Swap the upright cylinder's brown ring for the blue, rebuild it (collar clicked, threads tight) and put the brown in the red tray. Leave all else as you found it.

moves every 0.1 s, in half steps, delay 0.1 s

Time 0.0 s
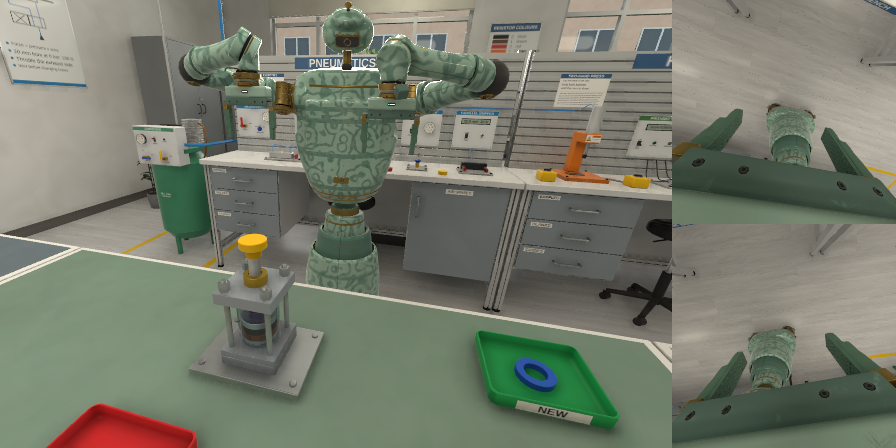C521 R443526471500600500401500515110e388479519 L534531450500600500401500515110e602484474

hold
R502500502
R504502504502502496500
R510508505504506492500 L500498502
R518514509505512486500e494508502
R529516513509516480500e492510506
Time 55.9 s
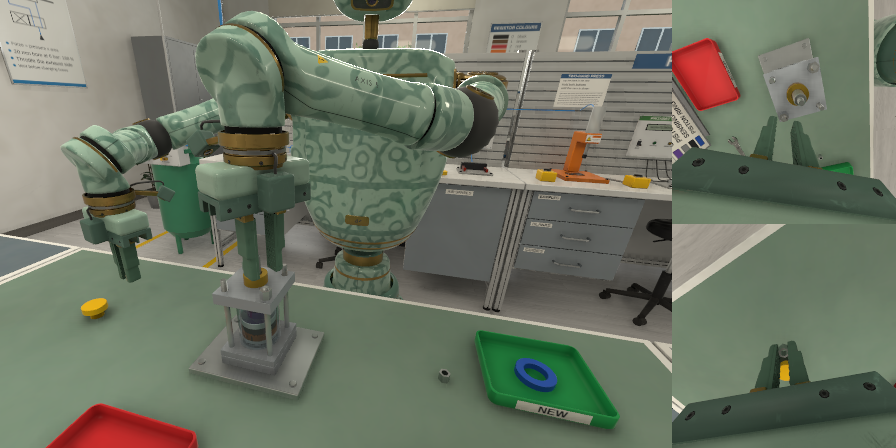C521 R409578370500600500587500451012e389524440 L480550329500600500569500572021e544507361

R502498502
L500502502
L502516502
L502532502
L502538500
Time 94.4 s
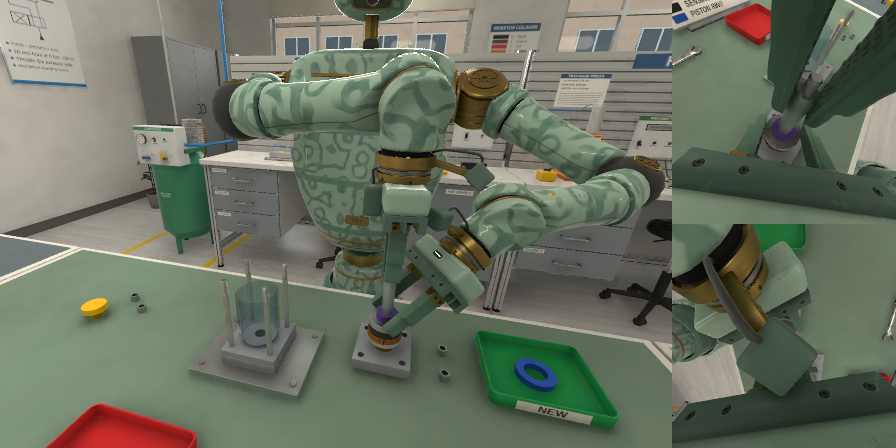C521 R521556340500600500494500400015e462505382 L519573338427567486481500598047e623531377

L500484500
R498500502 L500476502
L500474502
L498474500
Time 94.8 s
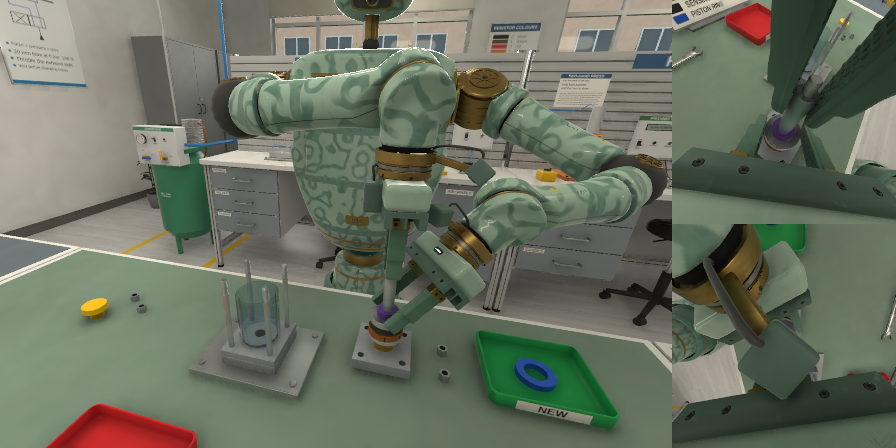C521 R521554340500600500494500400015e462504382 L519571338428568486481500598047e623530376

hold
hold
hold
L502502502
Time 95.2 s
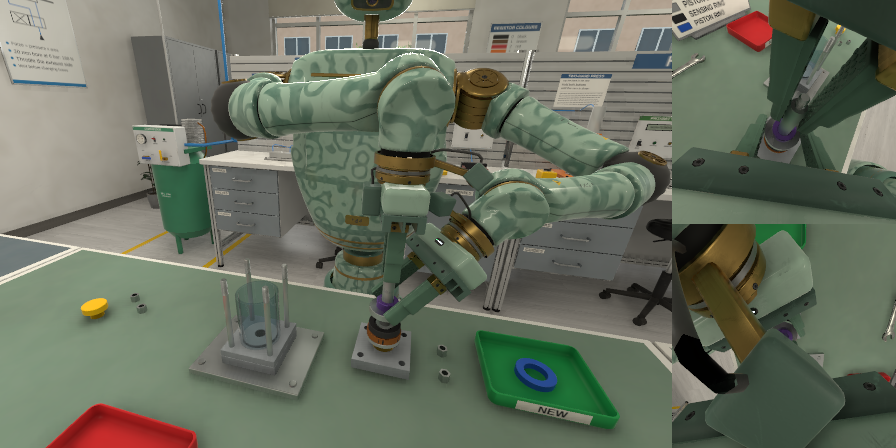C521 R521556340499600500493500400015e462505382 L518568338427567486481500598047e624529376

hold
hold
L502500502
hold
L502500502
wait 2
R500500500500500500519
hold
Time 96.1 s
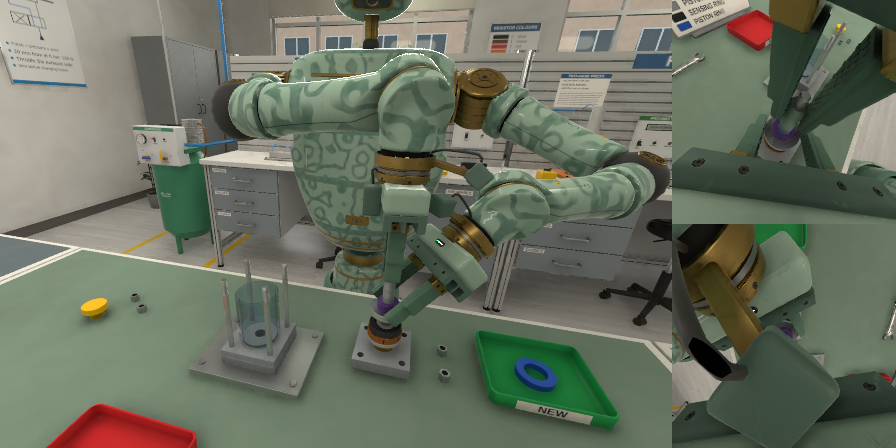C521 R521556340500600500494500400016e462505382 L519569338427567486481500598047e624529376

hold
hold
hold
hold
R500490502
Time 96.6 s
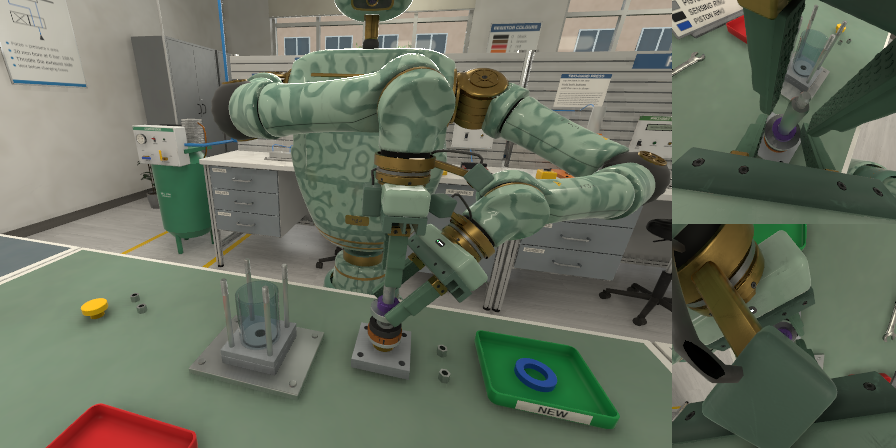C521 R521556340500600500494500400034e462505382 L519569338427567486481500598047e624529376

R500474502
R500454502500502500500
R500438504
R498444510500508494532 L500488502
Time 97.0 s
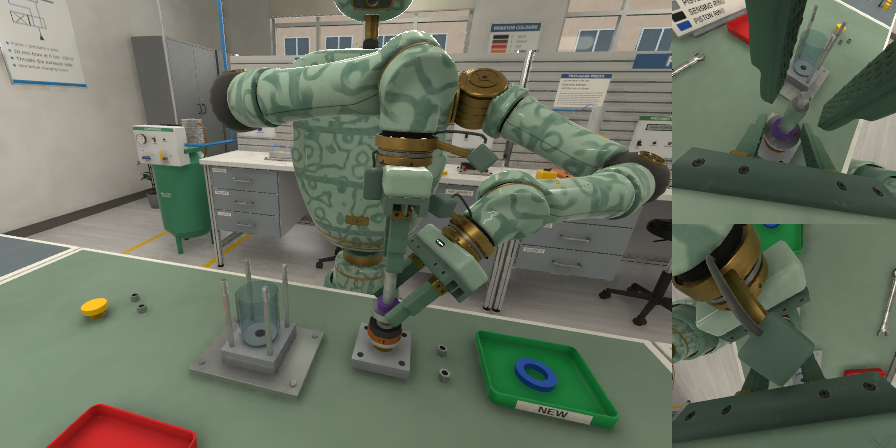C521 R521547340500600500493500400034e462499382 L519569338427567486481500598047e624529376

R493468518499516488500 L502470502
R487490527497524486500 L500448500
R486502531495528482500e438520505 L500430500
R486508533495530480500 L500422502
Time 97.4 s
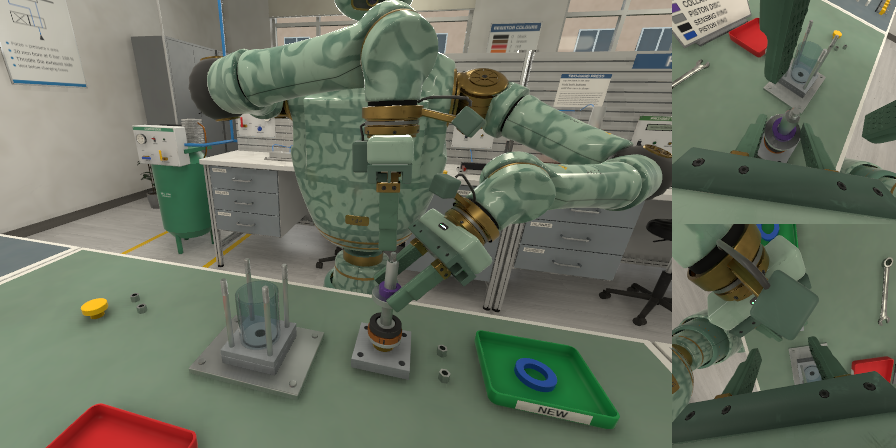C521 R519543345510599497477499403066e450499382 L519559338427567485481500598047e625524375

R484508533495530480500 L500420502
R484508531493530482500 L502420498
R484508531493528482500 L508424494500500500500
R484508531491528482500 L521450481500496500500
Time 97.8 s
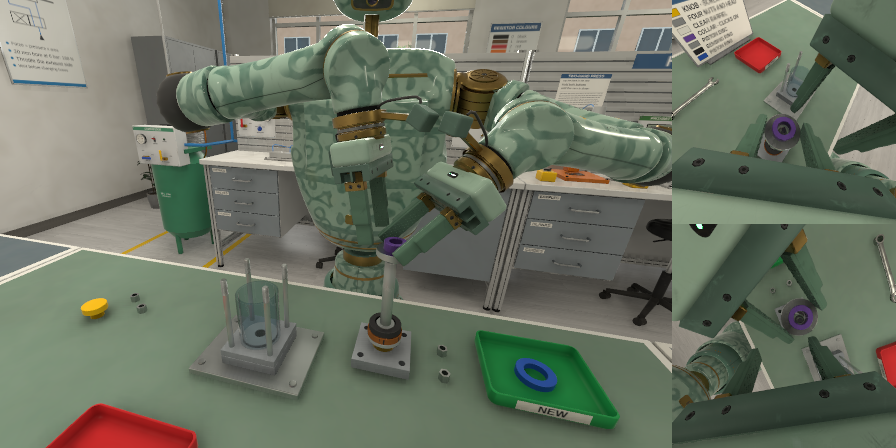C521 R515545352522597488455499411066e436504386 L520542337427567485480500598047e625517372

R484508531489530483500 L540488462500490500500
R484508531489530485500 L555524447500488500500
R484508531489530485500 L565550439500486500500
R483508529487530485500 L569562437500484500500
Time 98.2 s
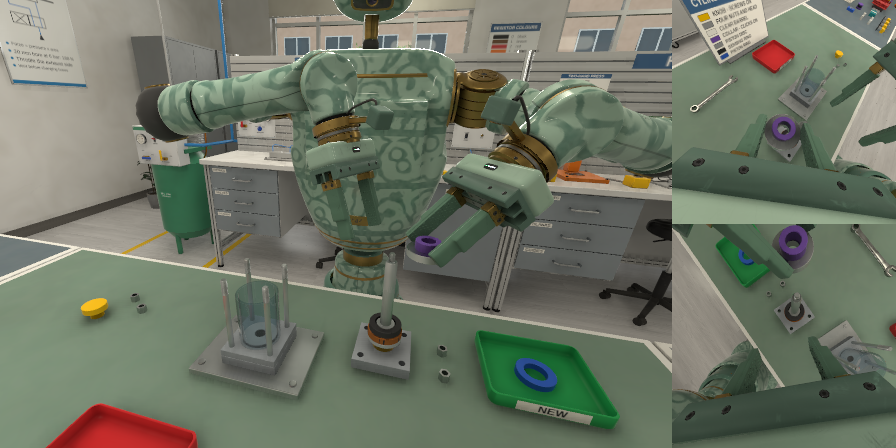C521 R511547358530592474436499423066e425508391 L531545327428567480473500596047e630516376

R481508529487528487500 L569564437500484500500
R479508529485528487500 L569562435500484500500
R481508529485530489500e475526521 L569564435498484500500
R483522525488526491500e483532519 L569564437498484500500
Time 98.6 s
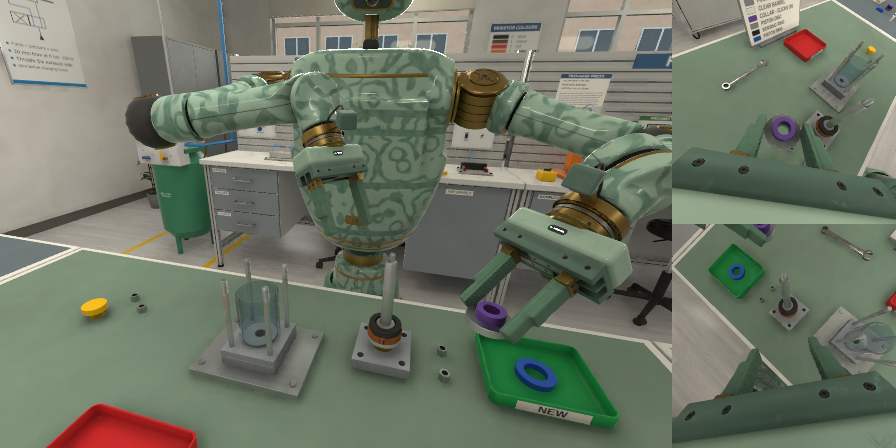C521 R507548364532585458420500440066e418513396 L546559313431567472462499592047e633520381

R485544519488520493500e487546523 L571564436500484498500
R491550512492512494500 L567562437500484498500
R494540506498506498500 L561558441500486500500
R498524504 L552546451500488500500
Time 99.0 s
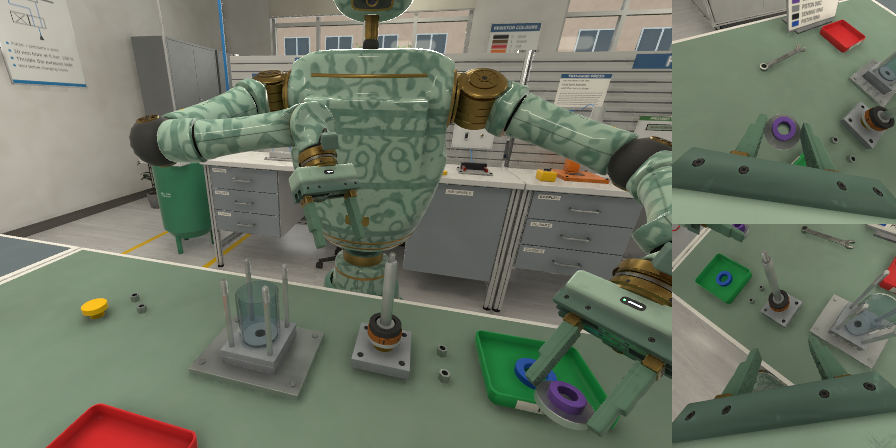C521 R504558367530581450414500448066e416522400 L561572300434567465452500588047e632525381

L536532468500492500500
L517516483
L506504494498498500500
hold
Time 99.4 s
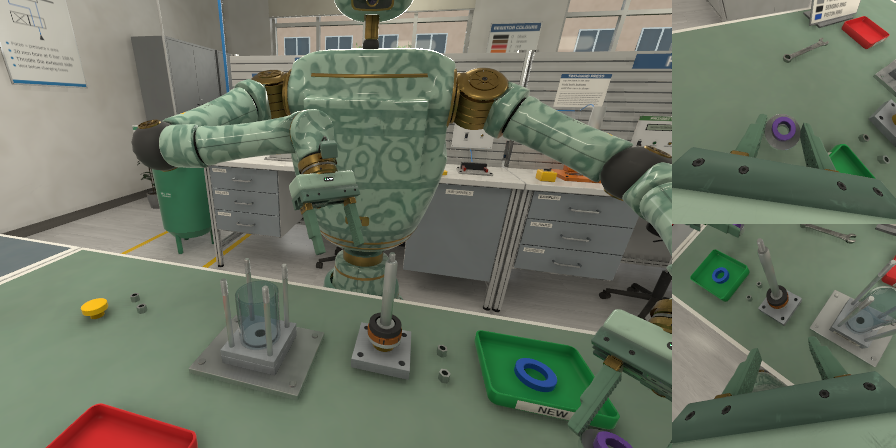C521 R504559367530581450414500449066e416523400 L566577295436567462449500586047e630527381

hold
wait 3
L498496500
hold
hold
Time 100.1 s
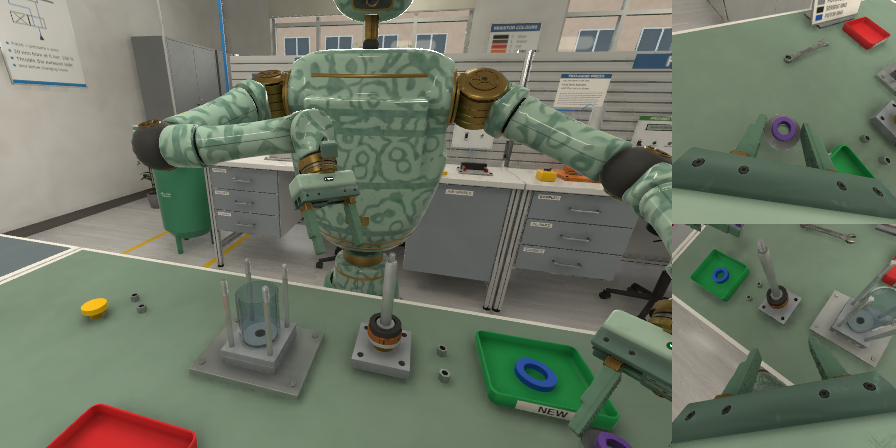C521 R504559367530581450414500448066e416523400 L566577295436566462449500586047e630527381

hold
R509514486494500496500 L498516502
R518530469488500493500 L498532502e492508496
R528546451482500491500 L500544500500498498500
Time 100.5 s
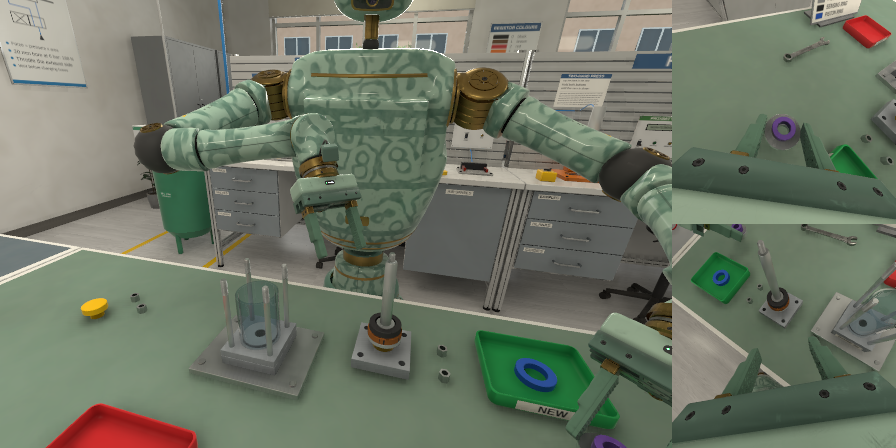C521 R507562364532578447414500449066e417527401 L566581295436566462449500586047e629528381

R533554442477500487500 L502544500
R528546453479498489500 L500536502
R518528469486498493500 L500522502500500500517
R507512486492500496500
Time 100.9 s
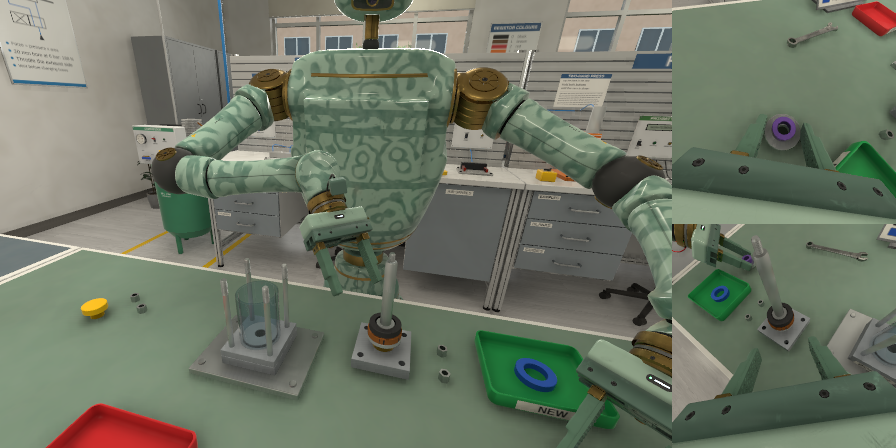C521 R513571354538568437414500448066e421537404 L566588295436567461448500586057e627531381

R502504496 L502506500
L502506498502500500500
hold
hold
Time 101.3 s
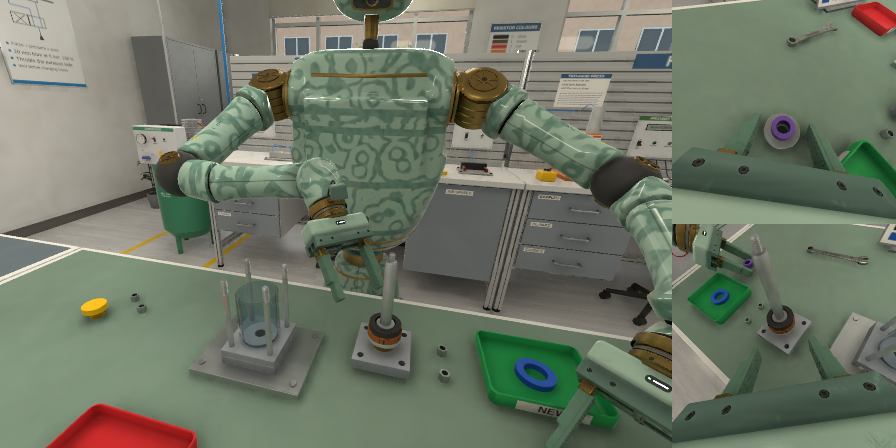C521 R513571353538567436414500448066e421537405 L566588295436567461448500586063e627532381

L500502500
L502490500
L502472502
L505450518500496500500
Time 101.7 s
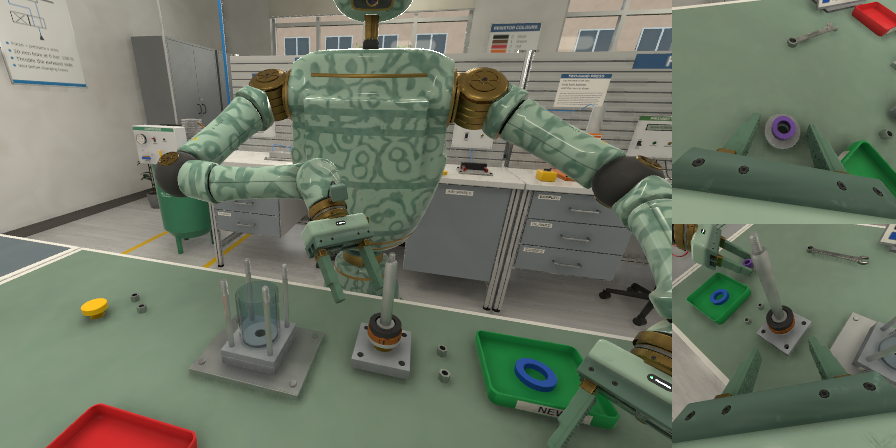C521 R513572353538567436414500448066e421537405 L566585295436567462448500586064e628530381

L508442540500492500503
L515460565500486500503
L520484585500482500500
L521498595502482500500
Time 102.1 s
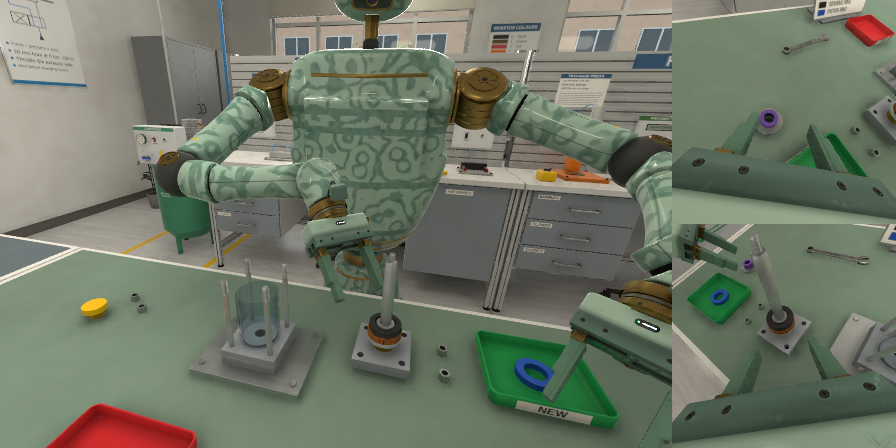C521 R513572353538567436414500448066e421537405 L569577308441567455440501580067e640520390

L521504597502482502500
L518504589500482502500
L516504579500484500500
L511502558500490500500
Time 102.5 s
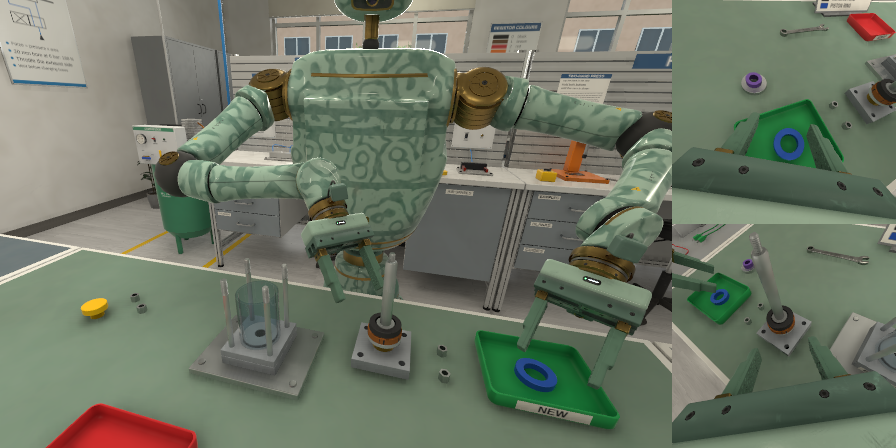C521 R513571353538567436414500448066e421537405 L573578327448567448430501571067e649511401

L506500534500494502500
L503500514
L500500504
hold
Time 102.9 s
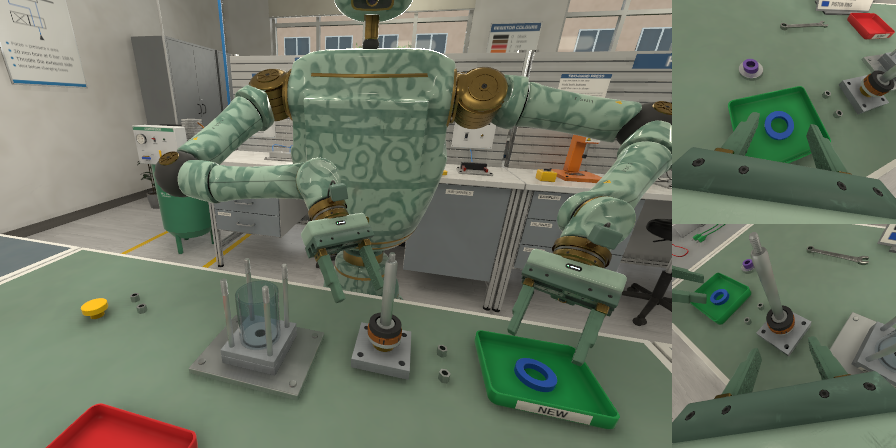C521 R513571353538567436414500448066e421537405 L573578331448567446428500569067e650509404

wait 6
L500500502
hold
L502500500
hold
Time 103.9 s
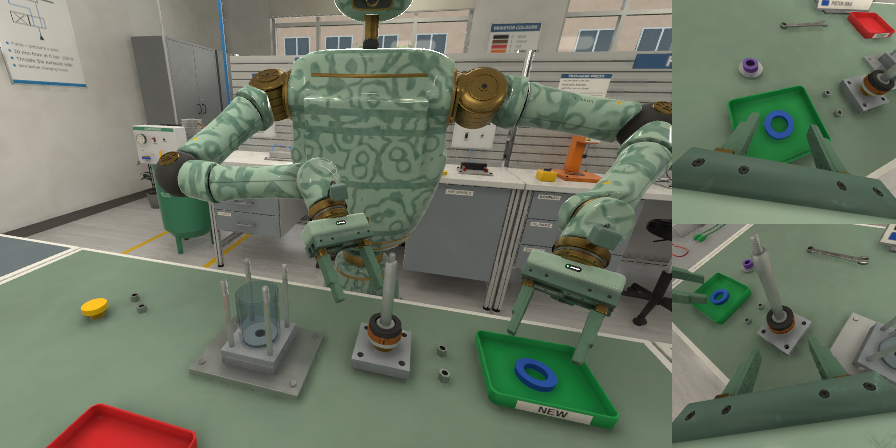C521 R513571353538567436414500448066e421537405 L574578331448567446428500569067e650509404

hold
R505500490 L496508494
R515504475 L491520486
R522506461 L487530483
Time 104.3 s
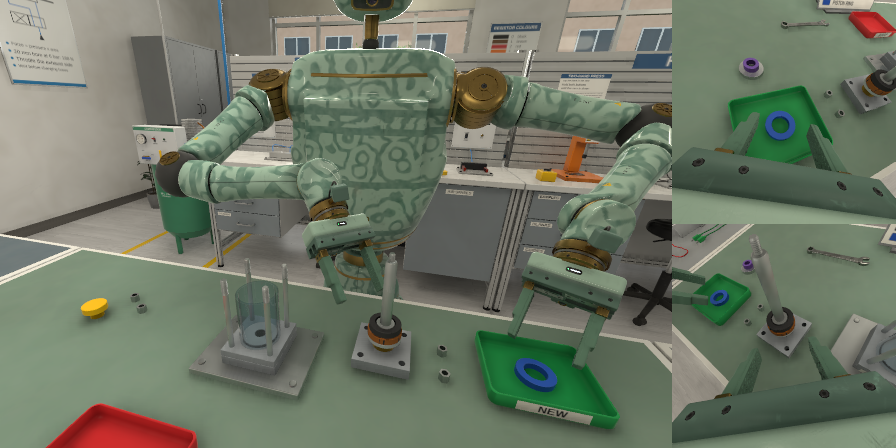C521 R514572351538567436414500448066e423537404 L573580330448567446428500569067e649512402

R528506453 L487532483
R526504453 L489526487
R522504459e529490477 L494516492500500498460
R519502471 L496508498500500500460
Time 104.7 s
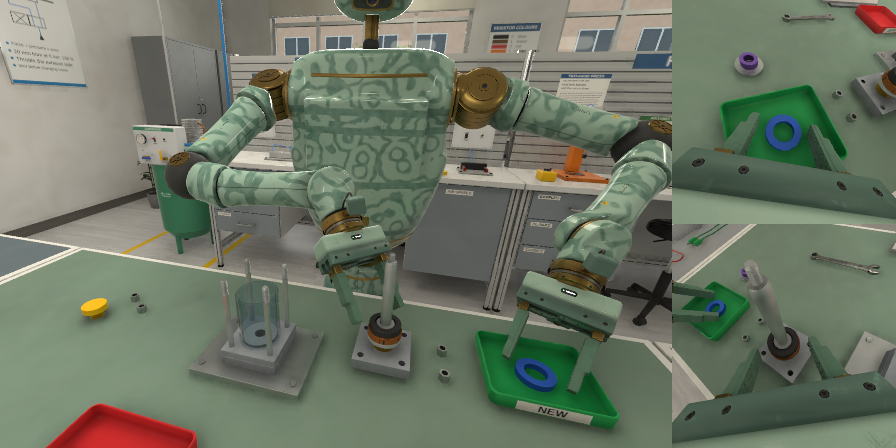C521 R520574341538567436414500448066e430536399 L571586327448567447428500570062e647518400

R513502481 L498502500500500500460
R505500490 L500500502500500500490
L500500502500500500490
L500500502500500500490
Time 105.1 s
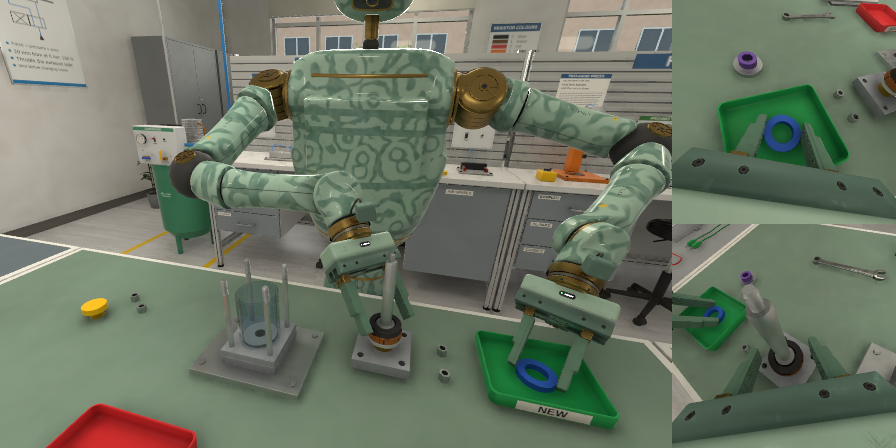C521 R522574338538567436414500448066e432536397 L570586327448567446428500570047e647518400

R500500502500500500460
R500500502500500500460
R500500502500500500460
R500500500500500500490
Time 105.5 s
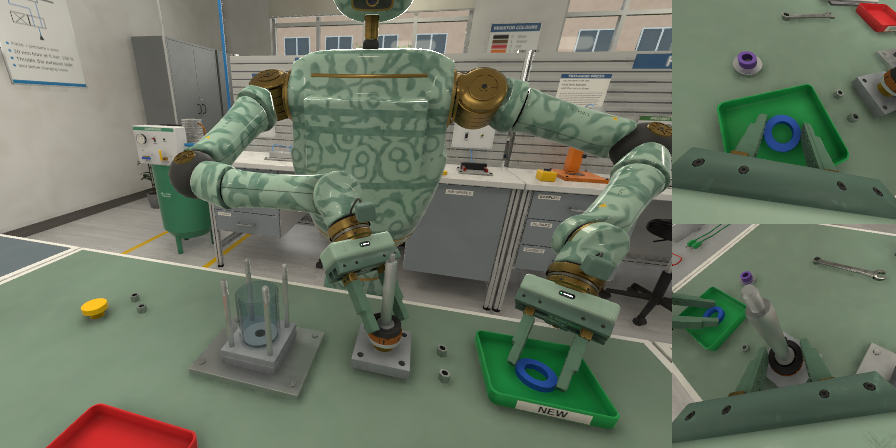C521 R522574338538567436414500448044e432536397 L570586327448567447428500570047e647518400

R500500500500500500490
R500500500500500500490
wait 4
R500480500 L500484500
R500458500 L498466500
R500438502 L492446502500508500500
R500426502 L484434505500518500500
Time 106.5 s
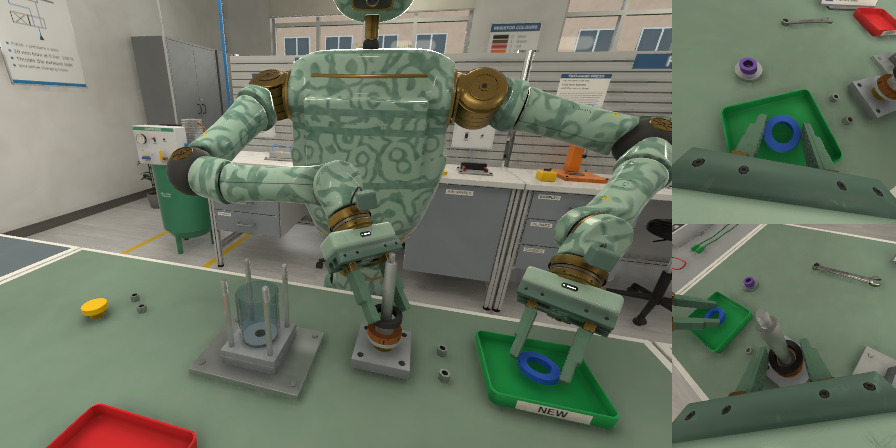C521 R522566338538567436414500448044e432532396 L570580327447567448430500571047e648514400

R502420500e497454480 L476430509500528500500
R502420500e499450478 L470434509500534500500
R502418500e499450480 L469434512500536500500
R498422502e499452484 L469434514500536502500
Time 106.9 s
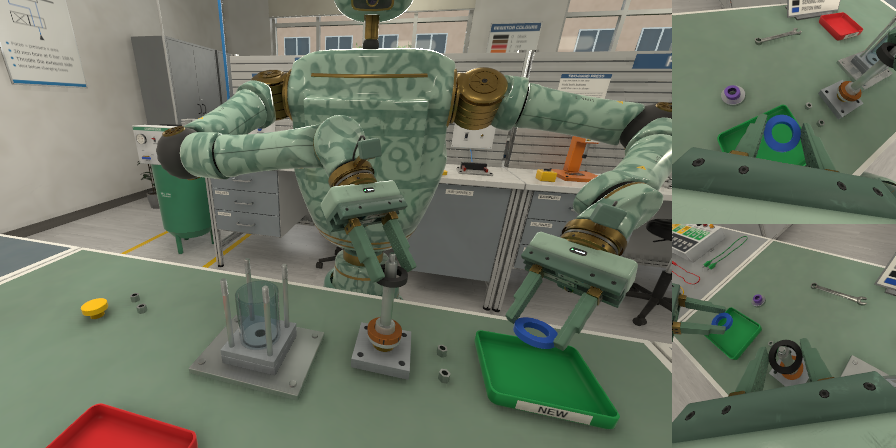C521 R522549338538567436414500448044e431522391 L564566329437567461447500585047e648509399

R486432505e488458493 L469434514500536502500
R470448509e472468503 L469434514500536502500
R441476517e445486525 L473440511500532500500
R413504526e420504548 L476448509500526500500
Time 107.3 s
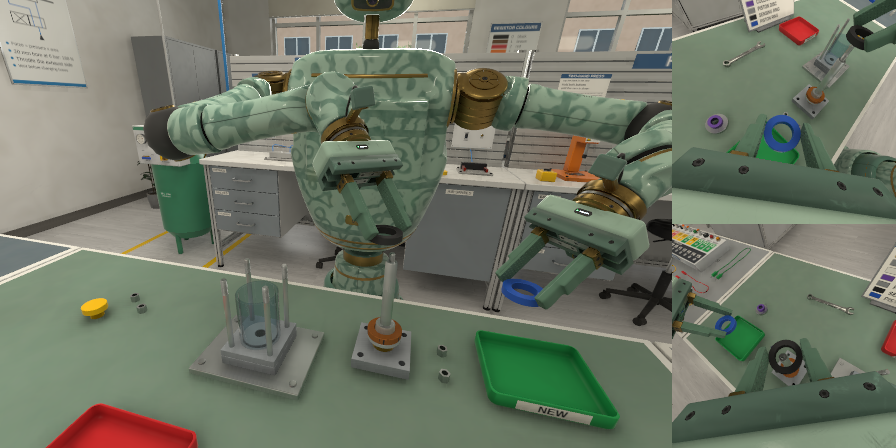C521 R515538340538567436414499448044e425515392 L558552331429567478471500596047e646509395

R397518531e409512565 L482462507500518500500
R396520533e408510575 L488478507500512500500
R396520533 L496490502
R396520533502502498500 L500496500500502500500
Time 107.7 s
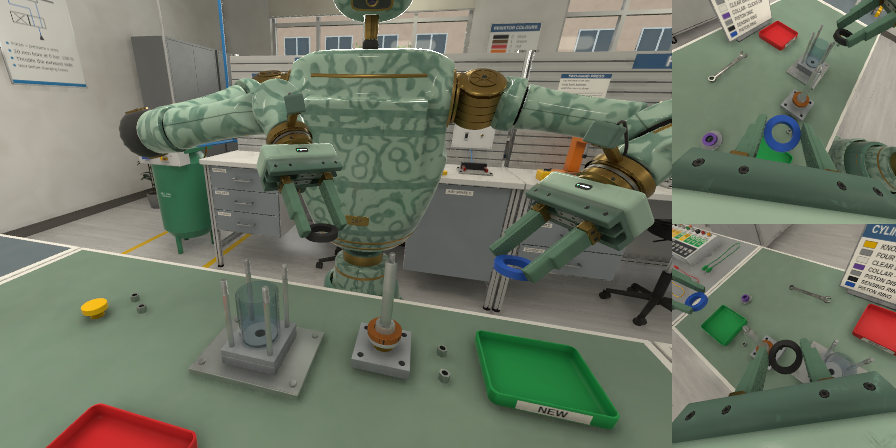C521 R492542346538567436415499448044e405517408 L555546332427567486481500598047e645509392

R394520533
R393520531500500500500
R395520531
R396522533
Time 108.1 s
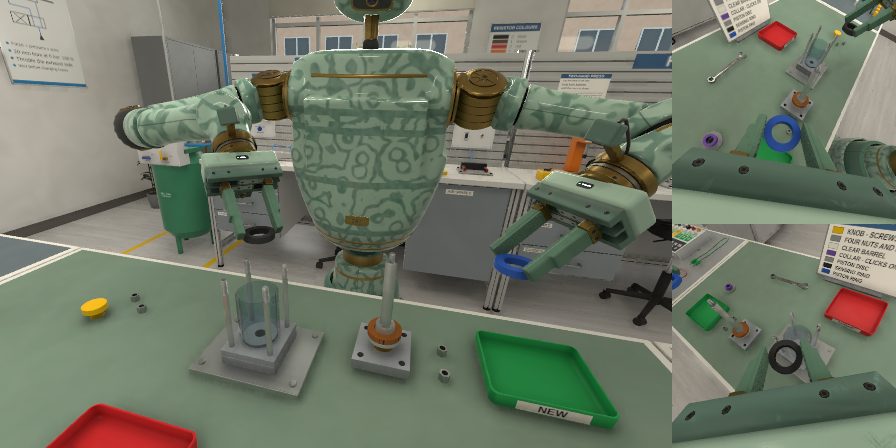C521 R469547353538567436414500448044e390516431 L555546332427567486481500598047e645510392

R398526533
R403536531
R421560524
R443584517
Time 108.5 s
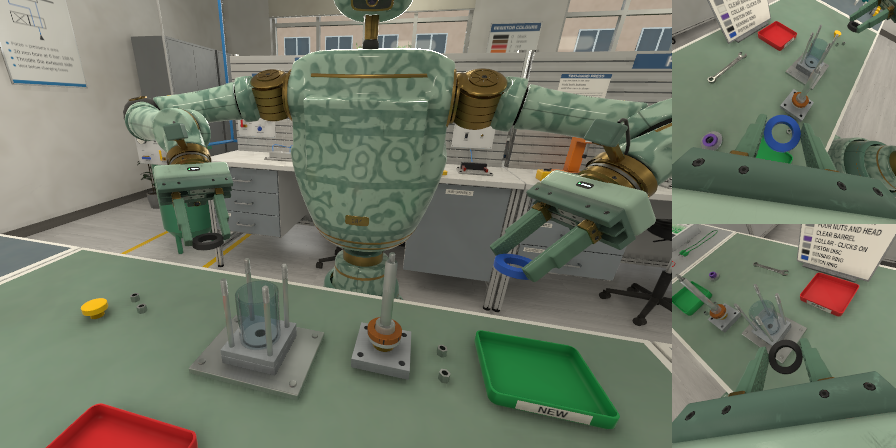C521 R449556359538567436414500448044e384512451 L555546332427567486481500598047e645510392

R466594510
R486590505
R498568502
R500542502
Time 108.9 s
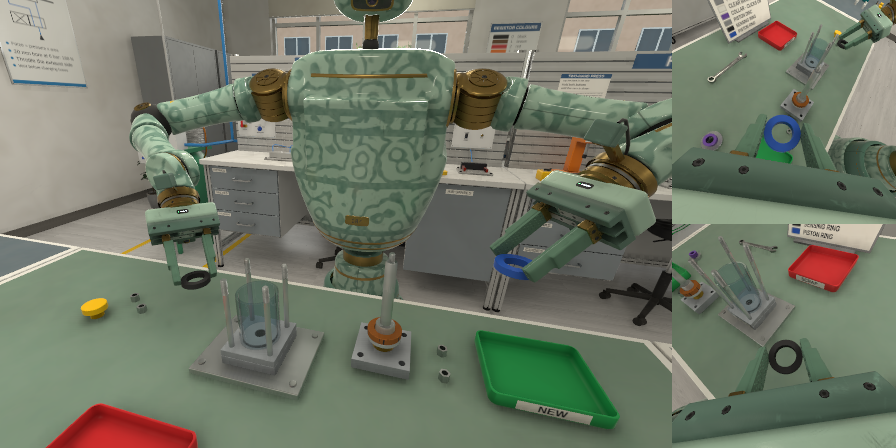C521 R445574360538567436414500448044e385517453 L555546332427567486481500598047e645510392

R500518502
hold
hold
R502516500
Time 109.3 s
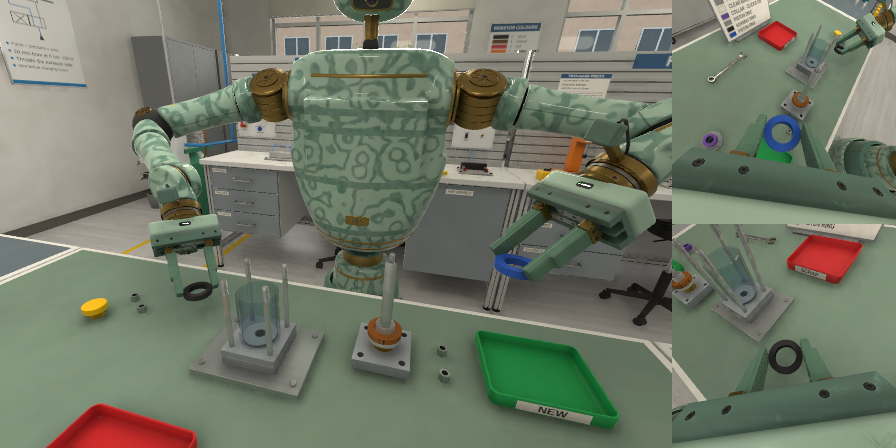C521 R445576360538567436414500449044e385518453 L555546332427567486481500598047e645510392

R502534500
R500544500
R500546502
R500534502
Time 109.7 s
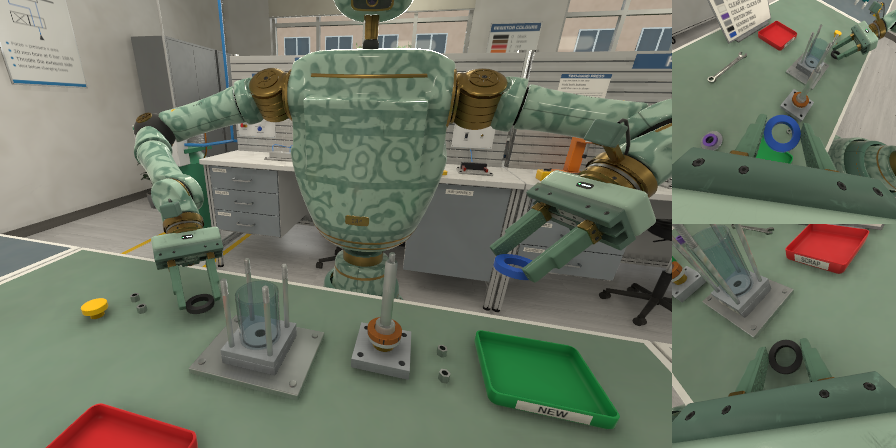C521 R445585360538567436414500449044e386523451 L555546332427567486481500598047e645510392

R500520500500500500520
R500512502
hold
hold
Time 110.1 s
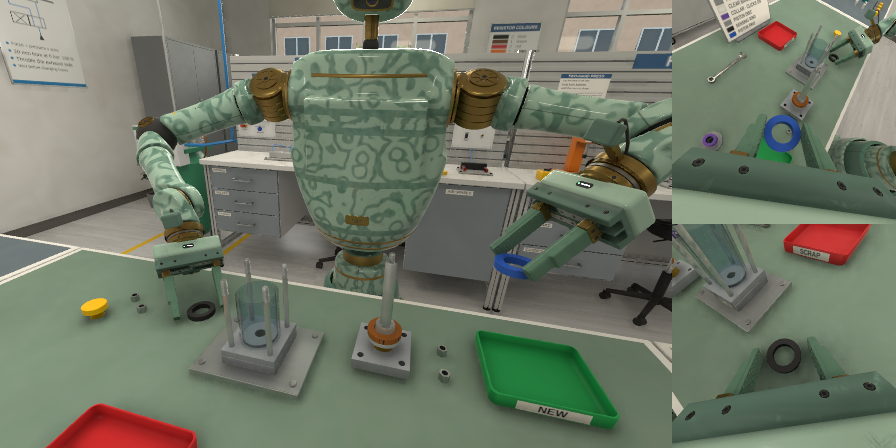C521 R444587360538566436414500449064e387524451 L555546332427567486481500598047e644510392

R504504502
R504490502e498488494
R504470502e494480496
R504440500
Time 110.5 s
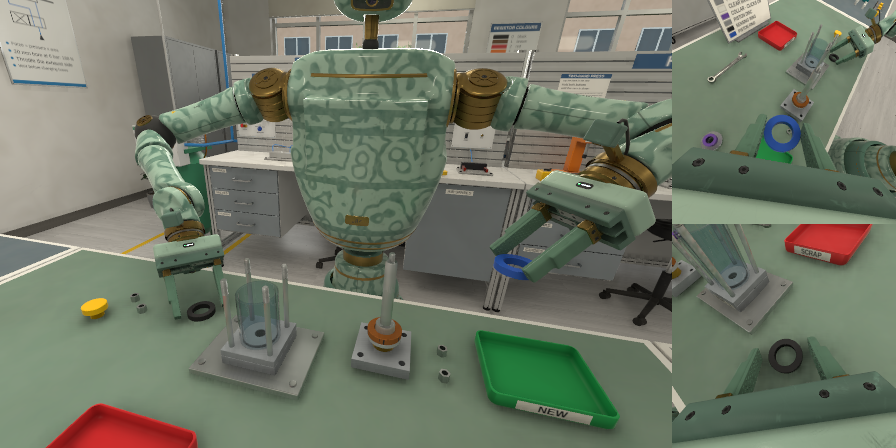C521 R445585360538567436414500449064e386521451 L555546332427567486481500598047e645510392

R508424500
R516416497
R526416497
R538422496
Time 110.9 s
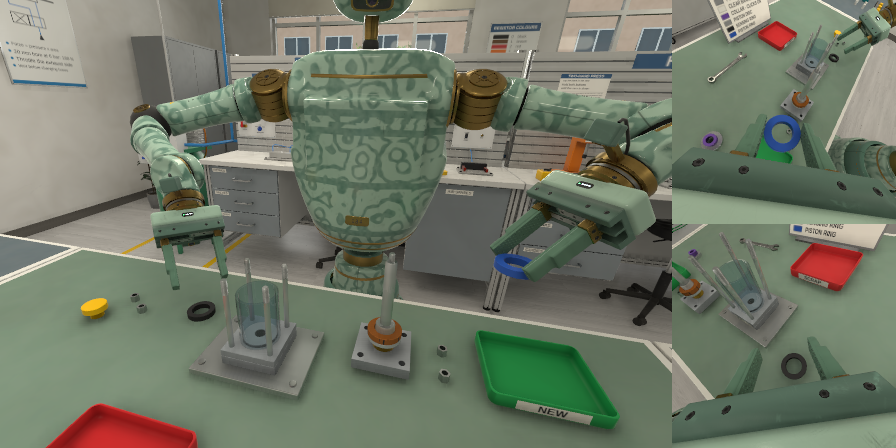C521 R448567359538567436414500449064e384516451 L555546332427567486481500598047e645510392

R550428494
R566436491
R582444490
R594456489
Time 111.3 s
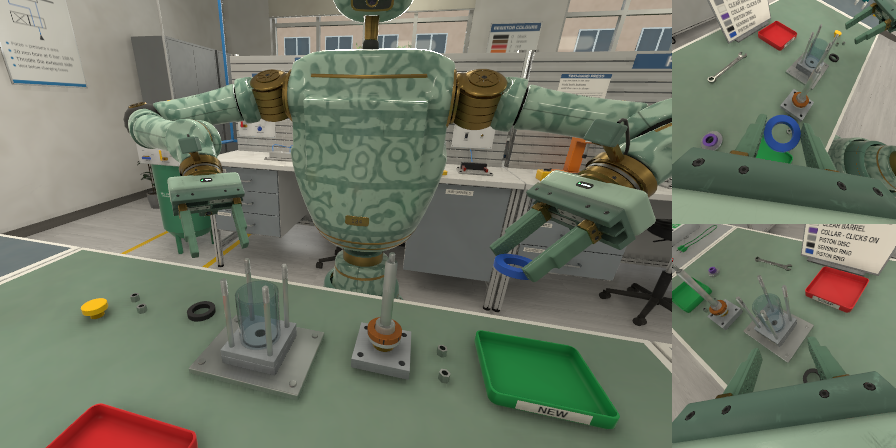C521 R462554358538567436414500449064e386516441 L555546332427567486481500598047e645510392

R600470489
R602482489e549522401
R604490489
R604494489
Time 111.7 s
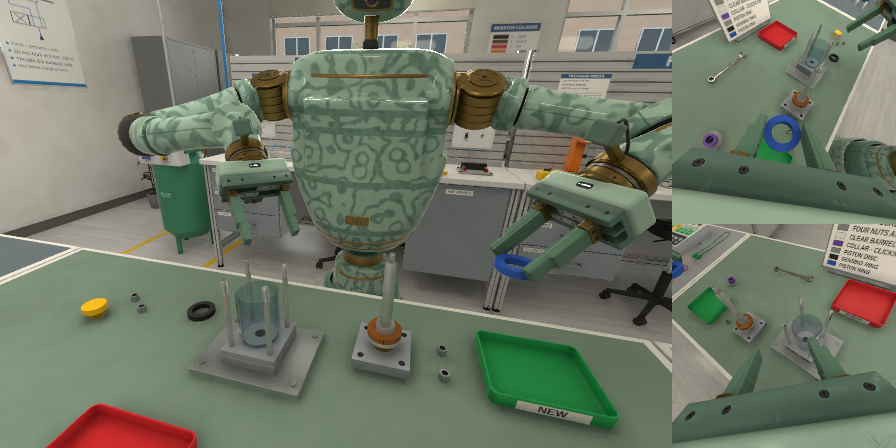C521 R484549356538567436414500449064e397522420 L555546332427567486481500598047e645509392

R604496489
R602506489
R596520491
R576548494
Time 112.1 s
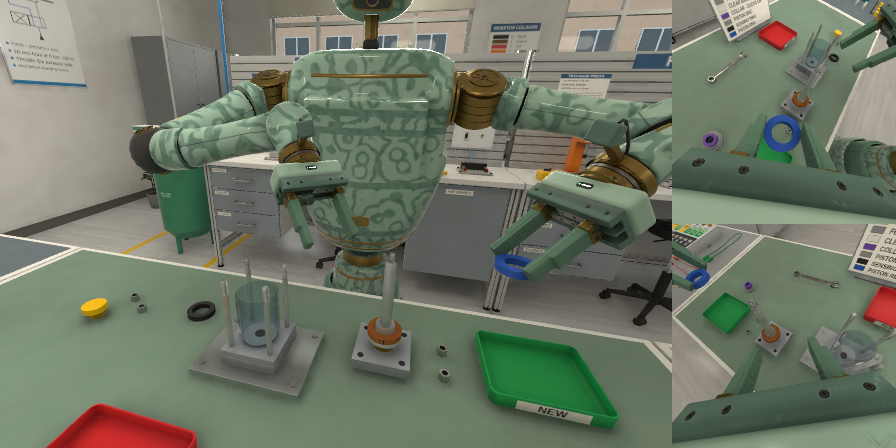C521 R506551354538567436414500449064e415528403 L555546332427567486481500598047e645510392

R552574495e548548492
R524586499e523546513
R506584502
R498564504500498502500
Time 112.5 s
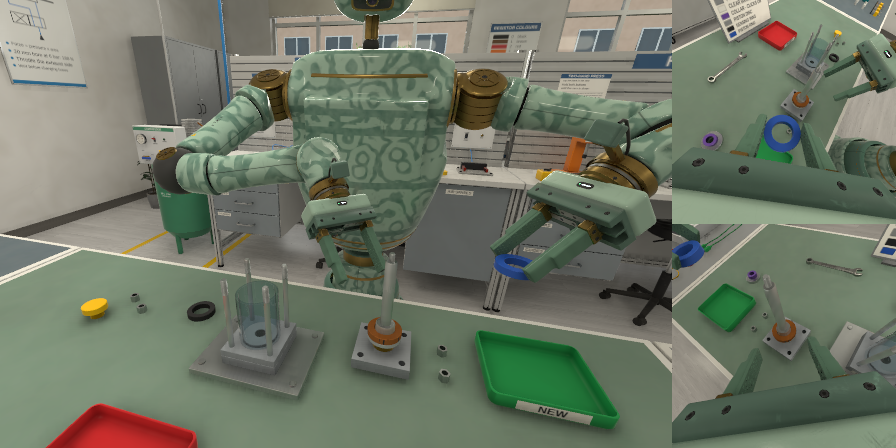C521 R513567353538567436414501449064e422538404 L555546332427567486481500598047e645509392

R496540504
R498518502
hold
hold
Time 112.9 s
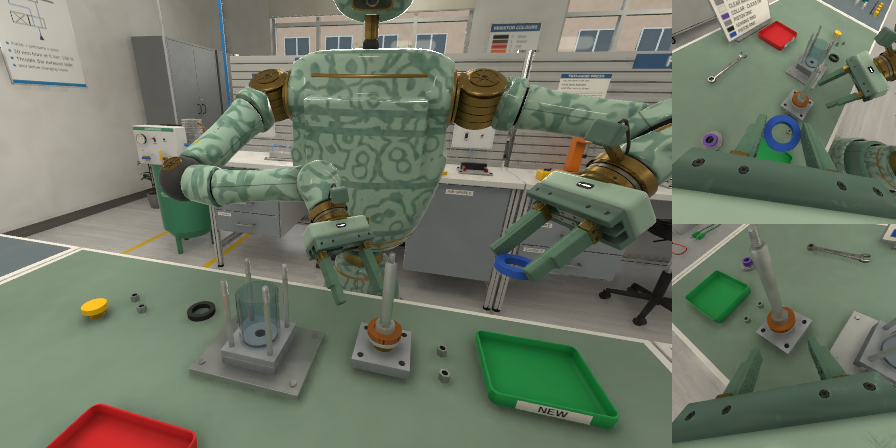C521 R513573353538567437414500448064e422540406 L555546332427567486481500598047e645509392

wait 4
R505502488
R513506475498500498500
R520510461
R526514453
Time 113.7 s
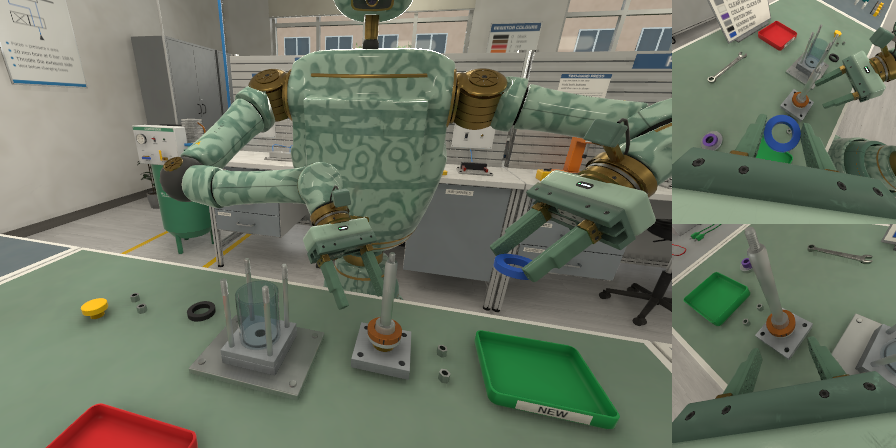C521 R515574350539567436414500448064e425540404 L555546332427567486481500598047e645510392

R526510455
R522506461
R519502471e523490481
R513500479
